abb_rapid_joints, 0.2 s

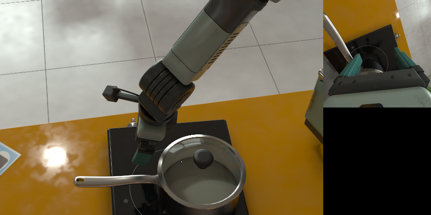R joints 12 41 3 102 -33 35 -131, 502 -177 184, 7 -29 -95, -53 -82 21, 94. Camera 797 424 1080, -31 -56 -77, -88 47 2
MoveAbsJ [12.2,40.9,3.5,101.9,-33.2,34.7,-130.8], vmax, fine, tool0;
g_MoveTo 94.0;

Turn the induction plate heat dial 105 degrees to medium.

g_MoveTo 54.0;
